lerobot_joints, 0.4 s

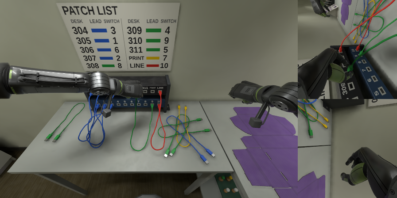R joints 28 80 -18 121 50 -61 -13, 492 -422 1008, 43 -56 -71, 79 61 0, 15, tips 15 26 124, 15 68 125, 6 44 74, -10 40 66, -21 39 60. L joints 115 39 -122 109 69 -20 -15, 546 64 984, 68 0 -73, 1 100 0, 2, tips 16 -35 124, 16 -59 126, 6 -45 63, -10 -43 56, -22 -42 51. Torso joints 377. Base. Head 0 42. Camera 106 -1 1353, 75 0 -67, 0 -100 0
{"right_j1.pos": 28.2, "right_j2.pos": 80.0, "right_j3.pos": -18.0, "right_j4.pos": 121.2, "right_j5.pos": 50.4, "right_j6.pos": -61.5, "right_j7.pos": -13.4, "right_grip.pos": 15, "right_thumb_x.pos": 15.1, "right_thumb_y.pos": 26.0, "right_thumb_z.pos": 124.3, "right_index_x.pos": 14.9, "right_index_y.pos": 68.0, "right_index_z.pos": 125.2, "right_middle_x.pos": 6.4, "right_middle_y.pos": 43.5, "right_middle_z.pos": 74.2, "right_ring_x.pos": -9.8, "right_ring_y.pos": 40.4, "right_ring_z.pos": 66.3, "right_little_x.pos": -21.3, "right_little_y.pos": 39.4, "right_little_z.pos": 59.7, "left_j1.pos": 115.3, "left_j2.pos": 38.8, "left_j3.pos": -122.1, "left_j4.pos": 109.0, "left_j5.pos": 69.2, "left_j6.pos": -19.6, "left_j7.pos": -15.4, "left_grip.pos": 2, "left_thumb_x.pos": 16.1, "left_thumb_y.pos": -35.1, "left_thumb_z.pos": 124.2, "left_index_x.pos": 15.6, "left_index_y.pos": -59.5, "left_index_z.pos": 125.6, "left_middle_x.pos": 6.4, "left_middle_y.pos": -44.8, "left_middle_z.pos": 63.0, "left_ring_x.pos": -10.1, "left_ring_y.pos": -43.2, "left_ring_z.pos": 55.8, "left_little_x.pos": -22.0, "left_little_y.pos": -41.9, "left_little_z.pos": 50.8, "t1.pos": 376.6, "forward.pos": 0.0, "left.pos": 0.0, "turn_left.pos": 0.0, "pan.pos": 0.0, "tilt.pos": 41.6}

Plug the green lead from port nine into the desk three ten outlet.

{"right_j1.pos": 28.5, "right_j2.pos": 79.9, "right_j3.pos": -17.9, "right_j4.pos": 121.1, "right_j5.pos": 50.6, "right_j6.pos": -61.8, "right_j7.pos": -13.6, "right_grip.pos": 15, "right_thumb_x.pos": 14.4, "right_thumb_y.pos": 26.0, "right_thumb_z.pos": 123.8, "right_index_x.pos": 14.7, "right_index_y.pos": 68.2, "right_index_z.pos": 125.2, "right_middle_x.pos": 5.7, "right_middle_y.pos": 43.5, "right_middle_z.pos": 74.2, "right_ring_x.pos": -9.8, "right_ring_y.pos": 40.4, "right_ring_z.pos": 66.4, "right_little_x.pos": -21.1, "right_little_y.pos": 39.4, "right_little_z.pos": 59.8, "left_j1.pos": 116.2, "left_j2.pos": 35.5, "left_j3.pos": -122.3, "left_j4.pos": 104.4, "left_j5.pos": 82.8, "left_j6.pos": -21.3, "left_j7.pos": -26.5, "left_grip.pos": 0, "left_thumb_x.pos": 16.1, "left_thumb_y.pos": -41.1, "left_thumb_z.pos": 122.2, "left_index_x.pos": 16.6, "left_index_y.pos": -52.5, "left_index_z.pos": 123.6, "left_middle_x.pos": 6.4, "left_middle_y.pos": -44.8, "left_middle_z.pos": 64.0, "left_ring_x.pos": -10.1, "left_ring_y.pos": -42.2, "left_ring_z.pos": 57.8, "left_little_x.pos": -21.0, "left_little_y.pos": -41.0, "left_little_z.pos": 51.8, "t1.pos": 375.3, "forward.pos": 0.2, "left.pos": -0.1, "turn_left.pos": 0.0, "pan.pos": 0.0, "tilt.pos": 41.6}
